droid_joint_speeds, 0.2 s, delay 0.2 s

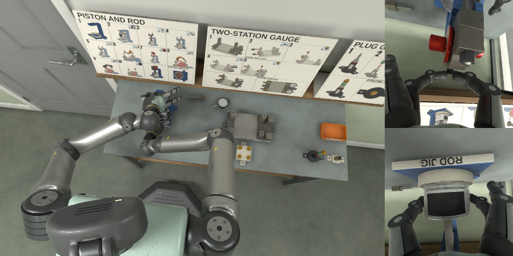R joints 64 5 -121 88 -5 -82 36, 562 59 56, 87 0 -50, 0 100 0, 77, tips 0 -52 145, 23 78 145, 0 43 145, -23 77 145. L joints 37 23 -57 113 -22 -92 -2, 599 52 222, 75 9 -65, -14 99 -3, 7, tips 0 15 129, 23 -97 134, 0 -10 131, -23 -97 133. Torso joints 848. Base. Camera 156 -157 1307, 27 3 -96, 12 -99 0

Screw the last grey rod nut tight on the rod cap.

[0.00, 0.00, 0.00, 0.00, 0.00, 0.00, 0.00, 0.51, 0.000, 0.000, 0.000, 0.000, 0.000, 0.000, 0.000, 0.000, 0.000, 0.000, 0.000, 0.000, -0.45, 0.15, 0.62, 0.22, -0.37, 0.74, -0.66, 1.00, 0.000, -0.005, -0.002, 0.000, 0.019, 0.011, 0.000, 0.010, -0.005, 0.000, 0.006, 0.003, -0.001, 0.000, 0.000, 0.00]
